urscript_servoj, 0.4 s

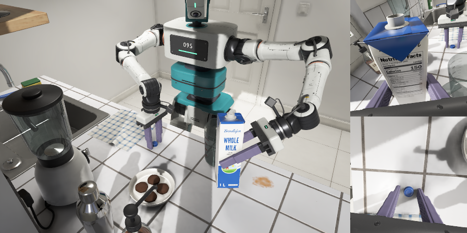R joints 92 -5 -98 58 -84 84 -22, 512 65 12, 0 0 -100, 100 -8 0, 45. L joints -42 115 20 76 0 52 -104, 582 392 161, 55 -67 -50, -83 -52 -21, 67. Torso joints 377. Camera 1109 589 693, -67 -47 -57, -56 83 -2
servoj([1.6055, -0.0944, -1.7078, 1.0124, -1.4728, 1.4706, -0.3903]) # right
rq_move(165) # right
servoj([-0.7388, 2.0000, 0.3486, 1.3250, 0.0055, 0.8990, -1.8176]) # left
rq_move(122) # left
set_torso([0.377])

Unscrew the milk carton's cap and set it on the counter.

servoj([1.6531, -0.0583, -1.6580, 1.0480, -1.4398, 1.4901, -0.3996]) # right
servoj([-0.2295, 1.8250, 0.0122, 1.6345, -0.2669, 0.5674, -1.8149]) # left
rq_move(134) # left
